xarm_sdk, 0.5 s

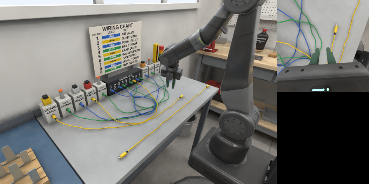R 452 -115 107, 7 -21 -97, -95 -31 0, 21. Base. Camera 16 627 556, 59 -63 -51, -72 -69 1
arm.set_servo_cartesian([452.1, -115.1, 106.8, -179.7, -13.0, -72.2])
arm.set_gripper_position(165)
base.move(0.0, 0.0, 0.0)

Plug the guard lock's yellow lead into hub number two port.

arm.set_servo_cartesian([413.5, -199.4, 43.5, -180.2, -14.8, -86.0])
base.move(0.2, 0.1, 0.0)
